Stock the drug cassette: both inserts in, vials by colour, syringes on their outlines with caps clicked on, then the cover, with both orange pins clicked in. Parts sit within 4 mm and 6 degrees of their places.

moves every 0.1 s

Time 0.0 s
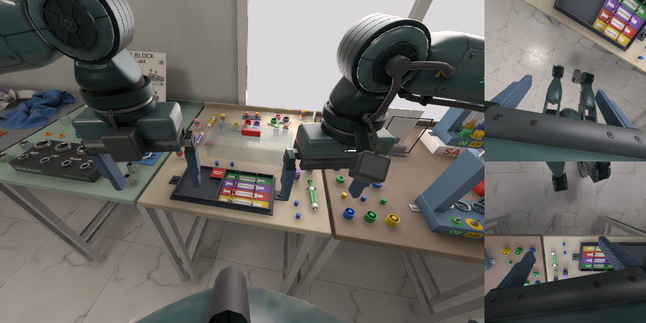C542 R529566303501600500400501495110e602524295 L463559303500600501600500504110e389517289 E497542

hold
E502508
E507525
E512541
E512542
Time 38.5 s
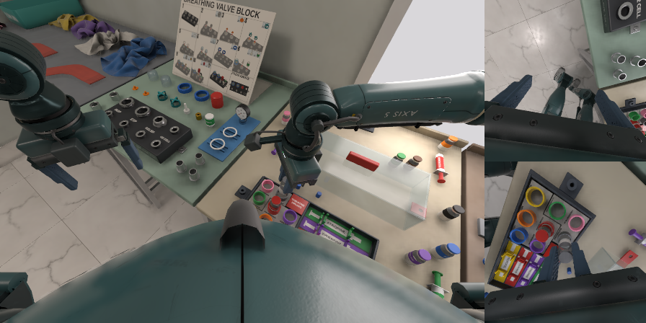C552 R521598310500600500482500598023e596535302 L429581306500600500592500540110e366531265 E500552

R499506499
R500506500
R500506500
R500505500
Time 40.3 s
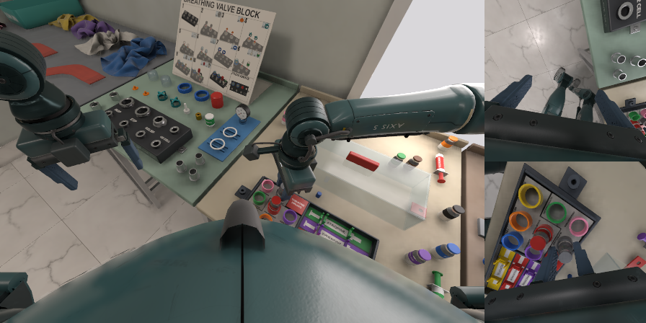C552 R521605310500600500482500598029e595538303 L429581306500600500592500540110e366531265 E500552

R500489500e501491500
R500477502500501500513e502485499 Le500499500
R502468513500506500500e503482498
R504468527500512500500e503483498
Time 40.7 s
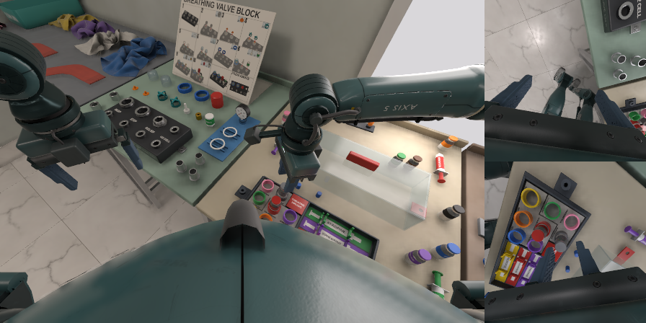C552 R522594314500600500488500599042e595533302 L429581306500600500592500540110e366531265 E500552

R507480543500518500500
R509495555500523500500
R510505560500525500500
R510505560500525500500
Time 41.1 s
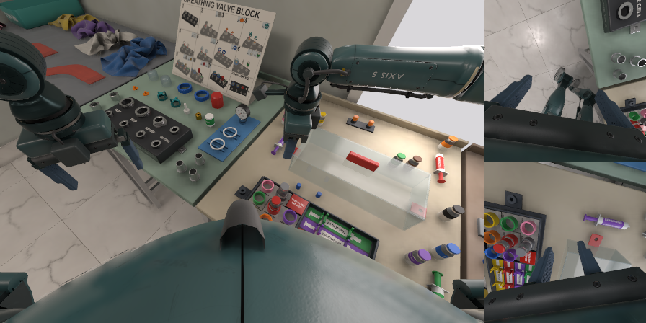C552 R525592336500600499520501598042e593532303 L429581306500600500592500540110e366531265 E500552

R510505560501525499500
R510505560501525499500
R510505561501526500500
R510505559501525500500
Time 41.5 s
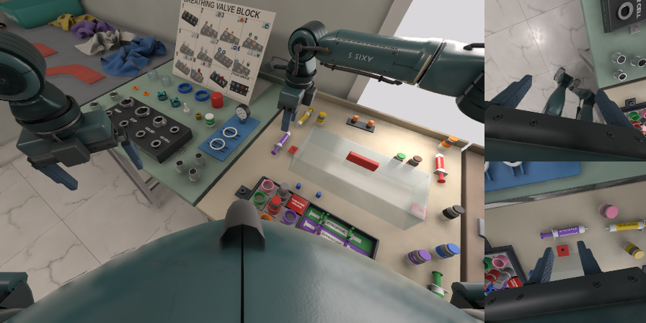C552 R529594362500600499555501584042e584534308 L429581306500600500592500540110e366531265 E500552

R509505555501523499500
R508504552501521499500
R507503541502517499500
R505503529502513499500
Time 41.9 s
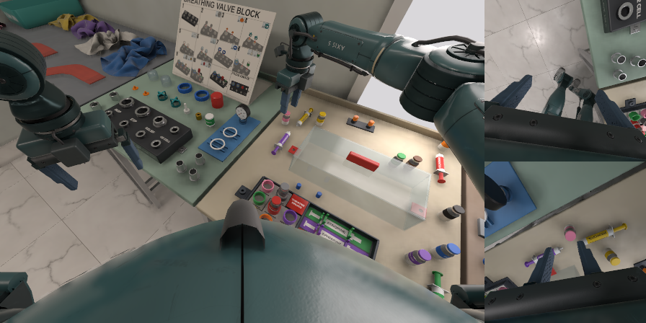C552 R532595381500600499576501565042e567536313 L429581306500600500592500540110e366531265 E500552

R503502516501507499500
hold
R500500502
hold
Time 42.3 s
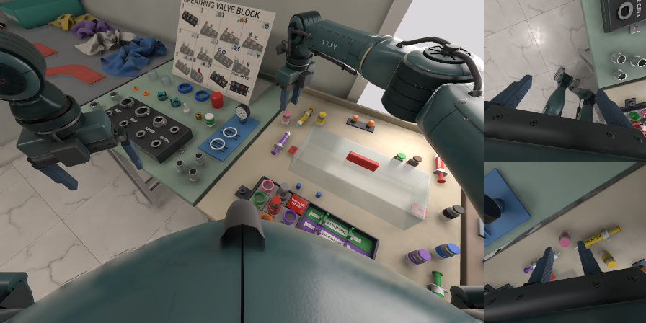C552 R532595384500600499578500562042e560537314 L429581306500600500592500540110e366531265 E500552

hold
R499508500
R499516500500500500493
R499522500
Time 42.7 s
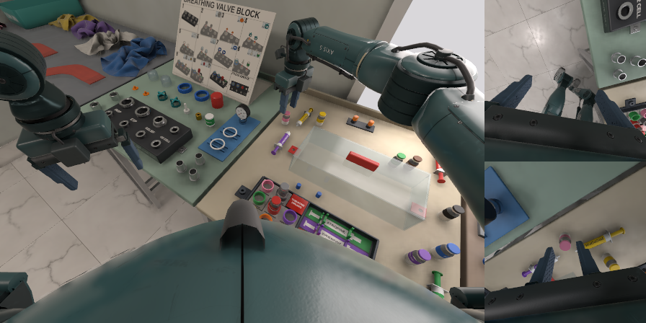C552 R532600384500600499578500562035e560539314 L429581306500600500592500540110e366531265 E500552

R499524500
R500521500
R501516500
R500508500
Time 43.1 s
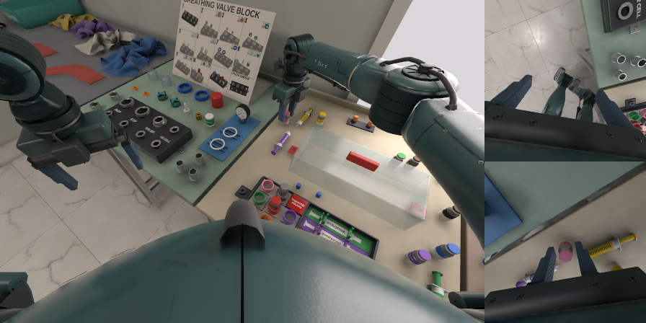C552 R532608384500600499579500562035e558543314 L429581306500600500592500540110e366531265 E500552

hold
hold
R500500500501500500483
hold
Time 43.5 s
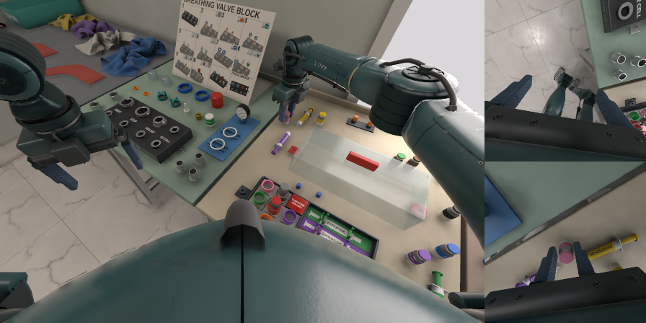C552 R532608384500600500578499562025e558544314 L429581306500600500592500540110e366531265 E500552

hold
hold
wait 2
R500489499500499500500
R498478495500497500500
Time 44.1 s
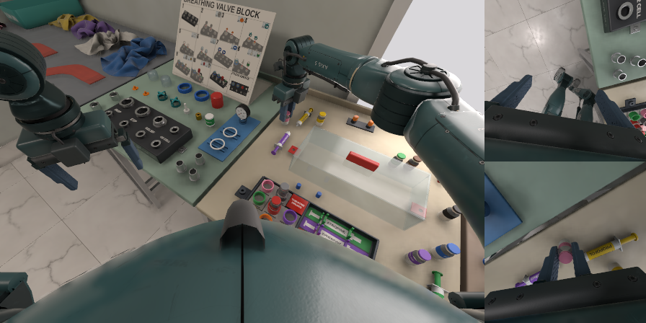C552 R532607384501600500578499562023e560543314 L429581306500600500592500540110e366531265 E500552

R494478482500492501500
R490485468499486501500
R487490458499481500500
R484494450499477500500e534489491
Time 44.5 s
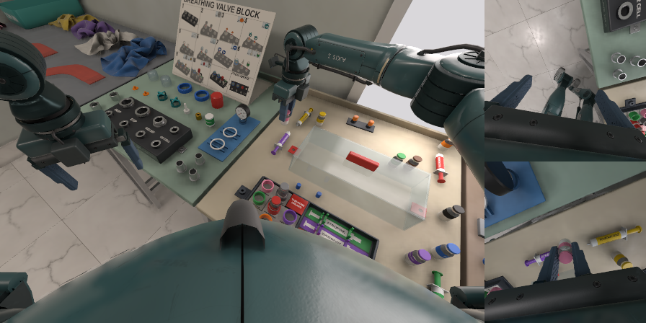C552 R528599372500600501566499576023e573538312 L429581306500600500592500540110e366531265 E500552

R482498441499473500500
R481499438499472501500
R481499438499471501500
R481498439499471500500
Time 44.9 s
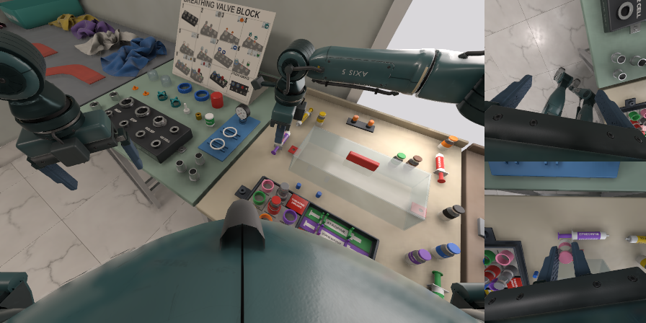C552 R521598347500600501531499595023e585535308 L429581306500600500592500540110e366531265 E500552

R481498440499472500500
R482499441499473500500
R484499448499476500500
R488499460499482500500
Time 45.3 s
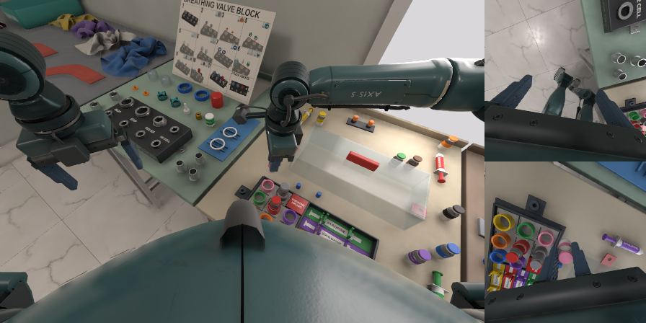C552 R515598323500600501493499600023e587534307 L429581306500600500592500540110e366531265 E500552

R492499475499488500500
R496500489
hold
hold
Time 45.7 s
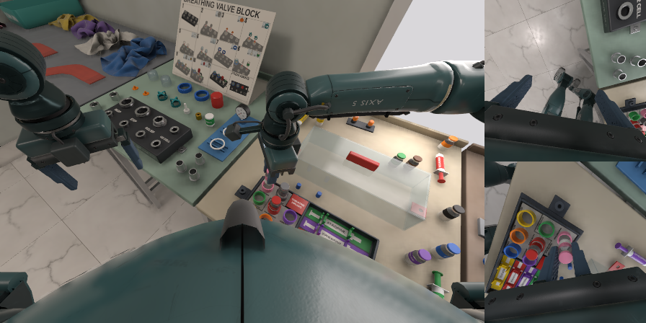C552 R512598316500600500483500598023e586534307 L429581306500600500592500540110e366531265 E500552

hold
R500501500
R499503499
R499505499
R499505499
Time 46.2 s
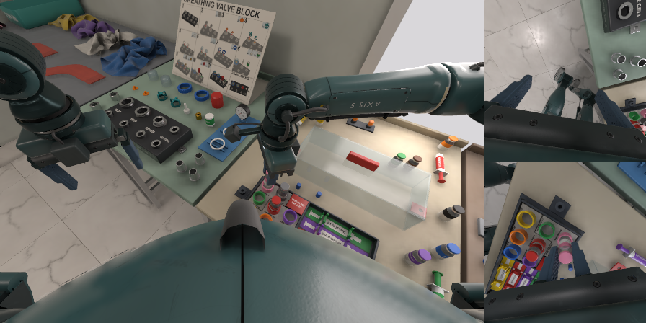C552 R512599316500600500483500598023e586535307 L429581306500600500592500540110e366531265 E500552

R500505500
R500505500e499500501
R500506500e499499500
R500506500
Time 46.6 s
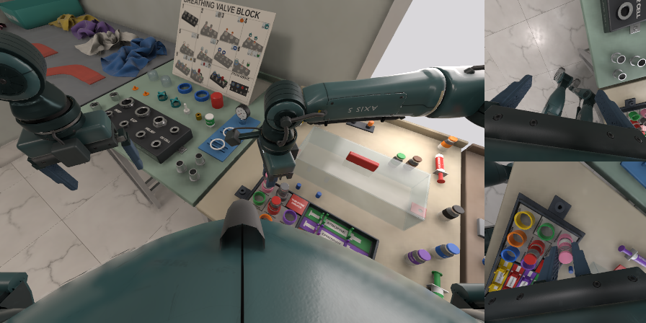C552 R512601316500600500483500599023e586536307 L429581306500600500592500540110e366531265 E500552

R500506500
R500505500
R500505500
R500505500
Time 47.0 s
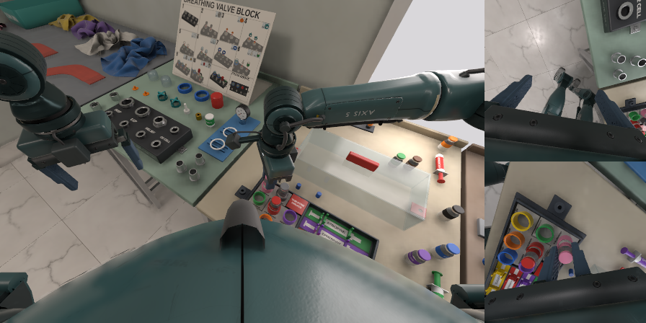C552 R512604316500600500483500599023e586537307 L429581306500600500592500540110e366531265 E500552

R500504499
hold
R500501500
hold
hold
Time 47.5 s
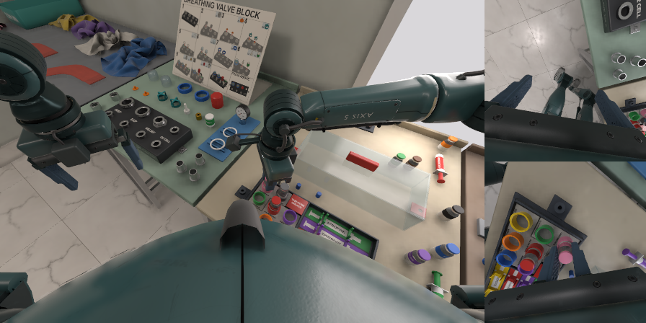C552 R512605316500600500483500599023e586537308 L429581306500600500592500540110e366531265 E500552

R500500500500499500510
R500500500500499500506
hold
hold
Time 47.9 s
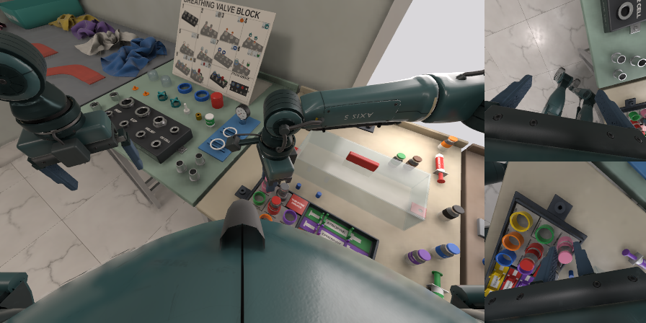C552 R512605316500600500482500598029e586537308 L429581306500600500592500540110e366531265 E500552

hold
hold
R500489500
R500477501500501500513
R504463507500504500500
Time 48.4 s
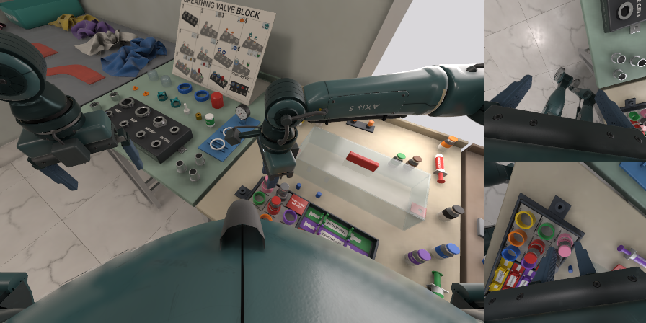C552 R512600316500600500482500598032e586535307 L429581306500600500592500540110e366531265 E500552

R511458515500509500500
R523470528500516500500
R533487540499523500500
R537501546499527500500
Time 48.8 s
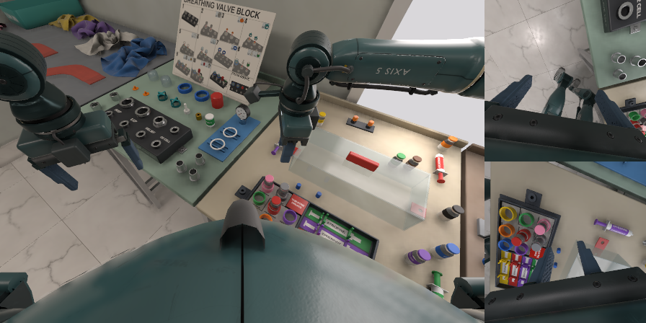C552 R523588329500600499509501600042e592530304 L429581306500600500592500540110e366531265 E500552

R538506547500528500500
R539508548501528499500
R538508547501527499500e503500498
R538508547500528499500e499502501
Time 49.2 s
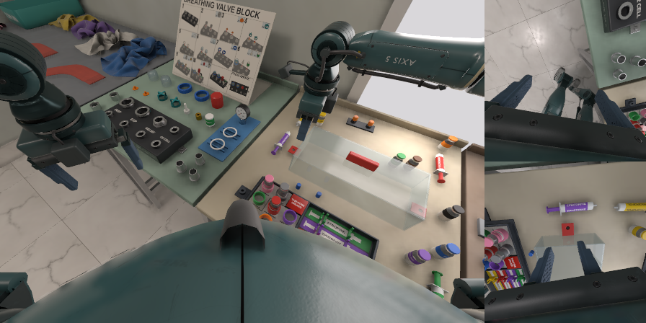C552 R538591349500600499548501588042e596531302 L429581306500600500592500540110e366531265 E500552

R537507547501528500500e496504503
R537508547501527500500
R538508547501527499500
R536506545501526499500
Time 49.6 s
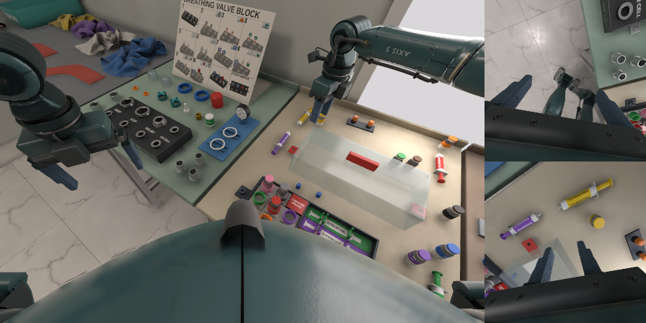C552 R552593367499600499576501565042e592533304 L429581306500600500592500540110e366531265 E500552

R533506541501524499500
R525505532501519499500
R516504521501512499500
R507502511501506500500
